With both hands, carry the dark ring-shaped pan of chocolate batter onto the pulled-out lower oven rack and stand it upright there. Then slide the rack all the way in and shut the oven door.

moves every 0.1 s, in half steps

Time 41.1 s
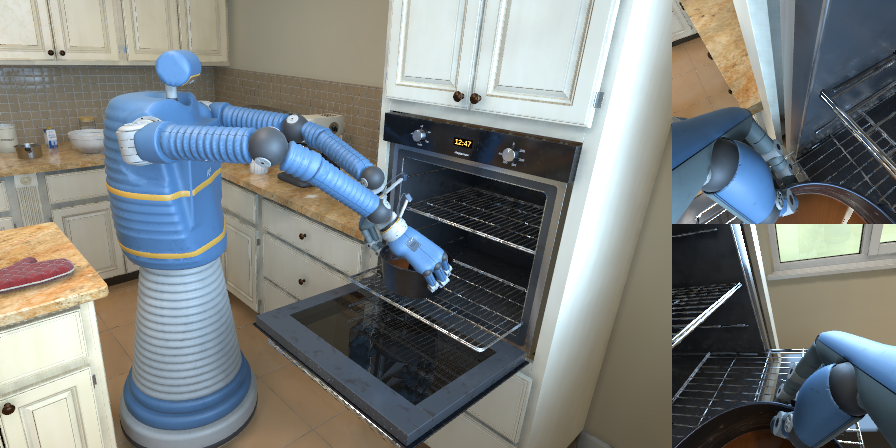C521 R594683607544580541557511418000t528560698i538587700m508585698r478583694e453572576 L563684662551583477540453421002t529442698i542416699m507414697r479422692e462583716

R489482502t500497500i501503500m500503500r500504500 L490482507t501502499i502496500m500496500r500496499
R486468497t500497500i500504500m500504500r500505500 L485464503t501502499i501495500m500495500r500495500
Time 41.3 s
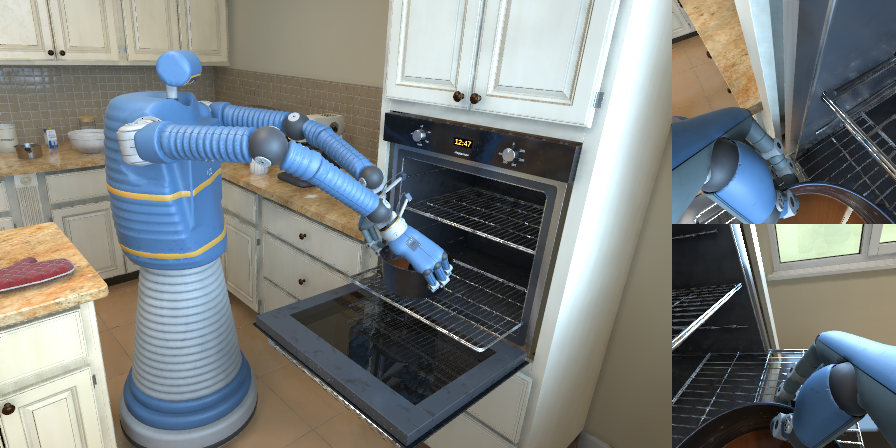C521 R594682607544580541557511418004t528559698i538590700m508587699r478585694e453572575 L562683662552582476539453421005t529443698i543413699m507412697r479419691e463581718

R479450490t500489500i499513500m500514500r500512499 L477446501t499510500i499486501m500487501r500487500
R476436485t499489500i499515500m500516501r500512499 L469434496498502501500t498513500i498486501m500487502r500486501
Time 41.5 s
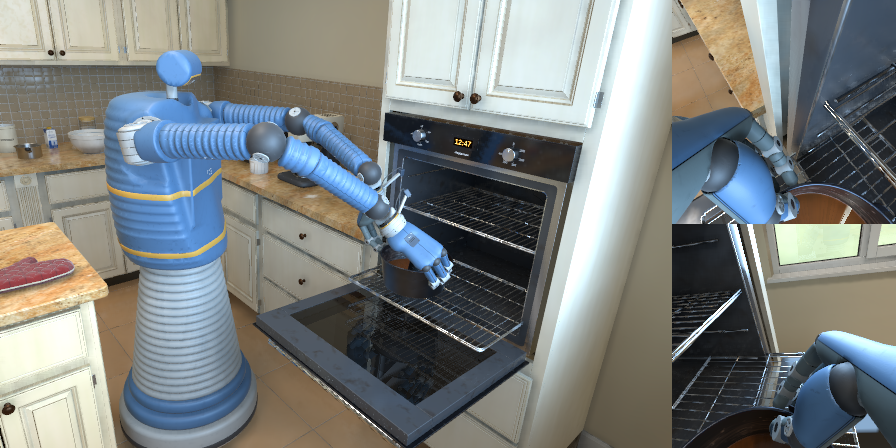C521 R593678606545579541557510418017t528553698i538597699m508595698r478592693e452569573 L561678661552582476539452421018t529449698i542405699m507404698r479412691e463576720

R463432476502502499500t499491500i499510500m500512501r500514500e478470462 L458430498497512507500t498508501i496489501r499484502
R450432468507504496500i500503500r500509501 L450434497497526514500i496495500m500496501r499488502
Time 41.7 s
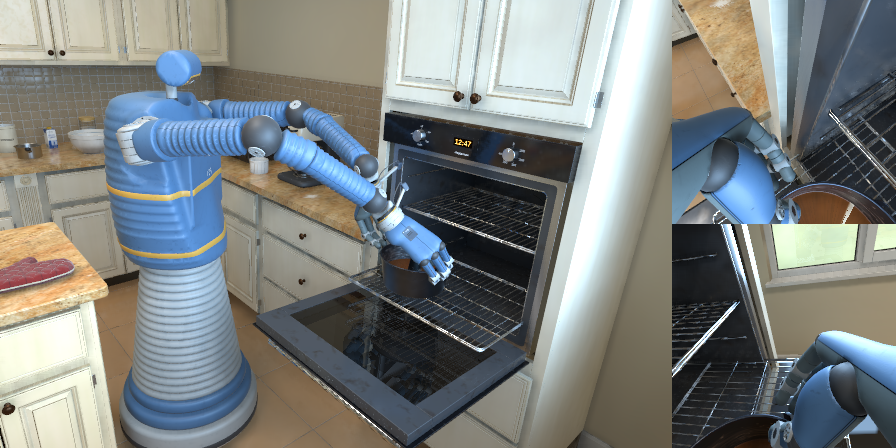C521 R590672604546579541556510418030t527548698i537604700m508603699r478600693e449564570 L557672661550582474536452420031t527455698i540398700m507398699r478402692e464570723

R427442454513508494500 L439454487496546519500t499499500i497498500
R409452445518510491500 L434476472496560519500i498499500
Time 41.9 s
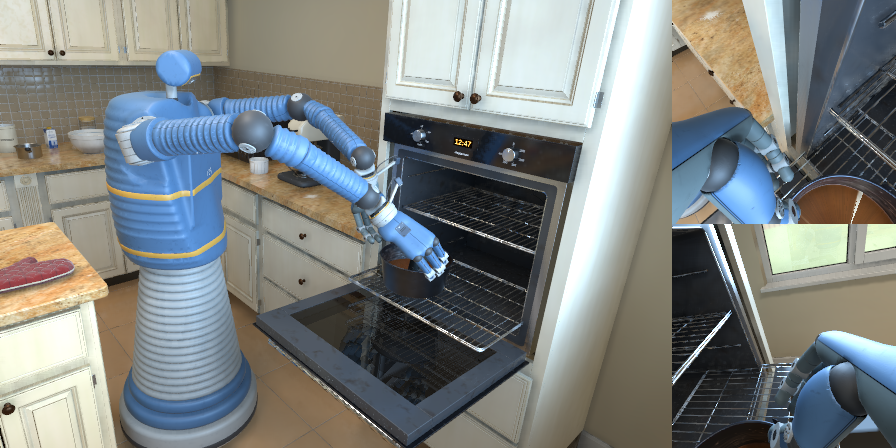C521 R584666600550576542554511416030t527547698i537603699m508603699r478603694e445560562 L551669659541584466527453416030t527454698i538397699m507398699r478397693e465564729

R393468439521512489500 L432500454497568517500
R386480438525512486500e408524374 L433518441498572508500
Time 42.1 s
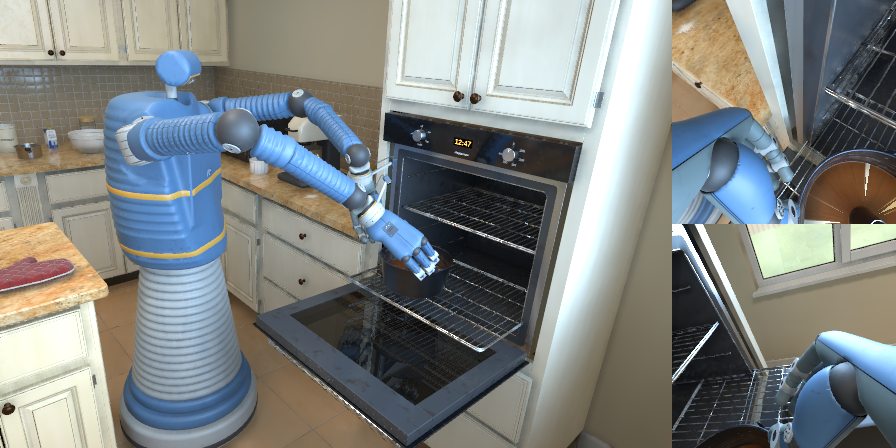C521 R575663594555571544551514415030t527547698i537603699m508603699r478603694e437558551 L545669654529586457511453412030t527453698i537397700m507398699r478397693e466561734

R382492441526512488500e404540379 L436530427501572502500
R382498443528512489500e400550386 L438538423503572493500
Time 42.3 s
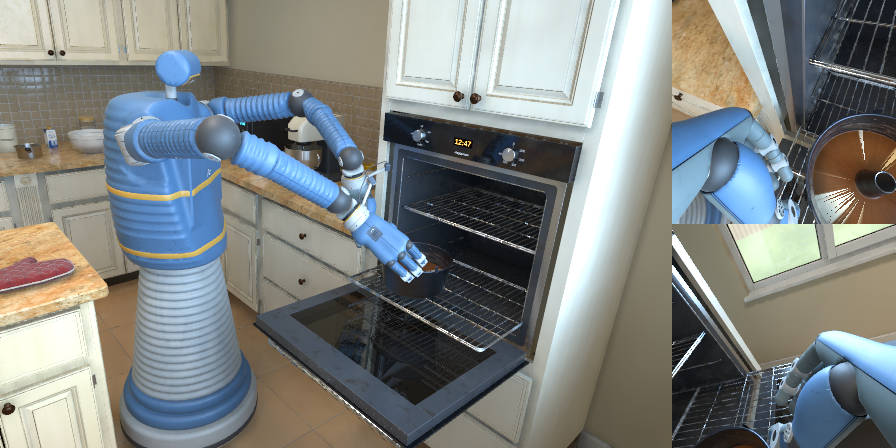C521 R565662589560565546547518414030t527547698i537603699m508603699r478603694e428561540 L539672647519586452490453412030t527453698i537397700m507398699r478397693e466561735

R381504446527510490500e393554395 L442542418506570487500
R382510448527510490500 L445546419510568479500
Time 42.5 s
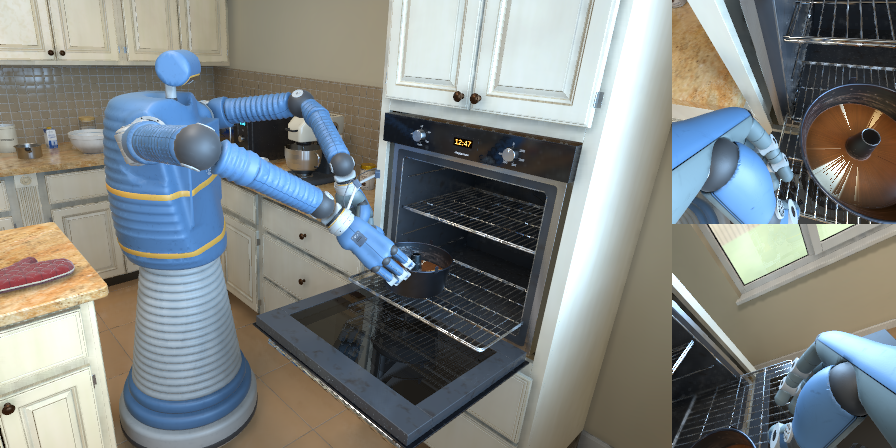C521 R555662584564559549545523414030t527547698i537603699m508603699r478603694e418565530 L533677639512586451469456415030t527453698i537397700m507398699r478397693e466561734

R382516448528510491500 L448550417514564474500
R382520451529510490500 L451550417518562469500
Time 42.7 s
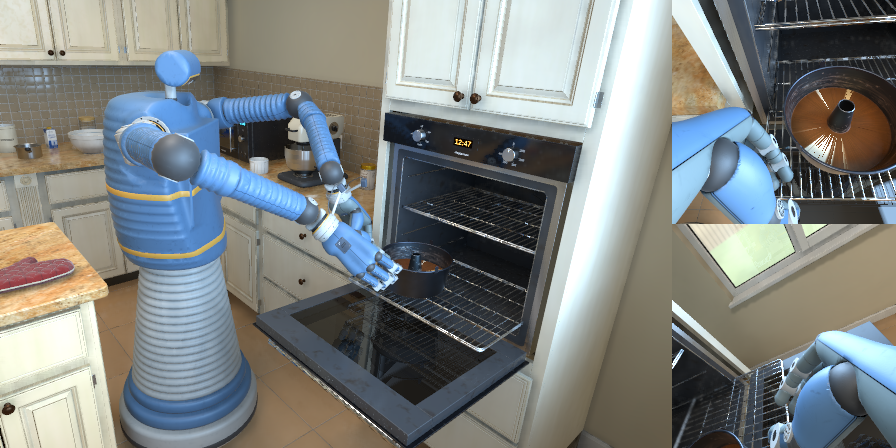C521 R546663579568553551542528414030t527547698i537603699m508603699r478603694e407570522 L529682632510588453450463422030t527453698i537397700m507398699r478397693e465562729

R382524451531512492500 L456552419521558467500
R382530451531512492500 L461552423528556465500e474554409
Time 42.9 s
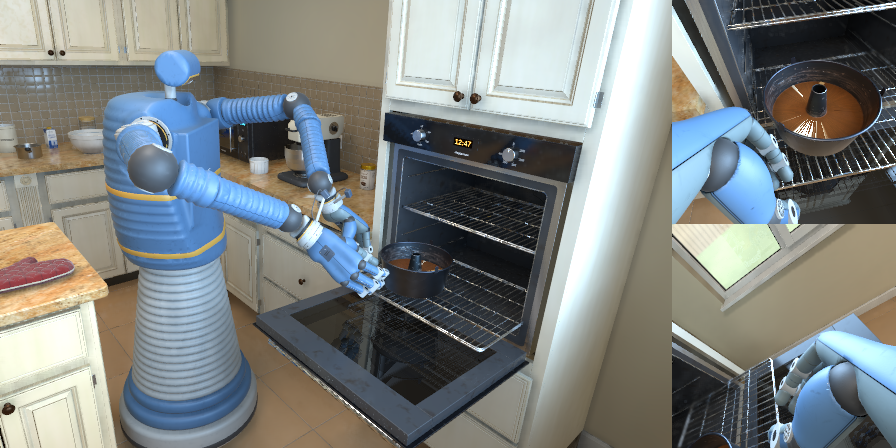C521 R536664575572546552540534415030t527547698i537603699m508603699r478603694e396575515 L525687625510590457432475431030t527453698i537397700m507398699r478397693e462563722

R383532452529512493500 L465552425531554463500e479582420
R384538454530510495500 L470554429533552462500e485612436
